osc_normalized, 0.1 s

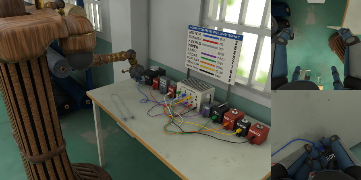R 781 151 831, 34 -1 -94, 94 -3 34, 0, tips 0 32 125, 9 -1 163, -1 -29 69, -9 -1 163. L 400 650 1162, 0 0 -100, 67 -74 0, 195, tips 0 110 179, 110 0 179, 0 -110 179, -110 0 179. Base. Camera -351 -1149 1640, 57 69 -45, 77 -64 -2

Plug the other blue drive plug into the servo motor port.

[0.013, 0.001, -0.005, -0.002, 0.001, -0.014, 1.00, 0.000, 0.000, 0.000, 0.000, 0.000, 0.000, 0.000, 0.000, 0.000, 0.000, 0.000, 0.000, 0.000, 0.000, 0.000, 0.000, 0.000, 0.000, -1.00, 0.000, 0.000, 0.000, 0.000, 0.000, 0.000, 0.000, 0.000, 0.000, 0.000, 0.000, 0.000, 0.000, 0.000, 0.000]
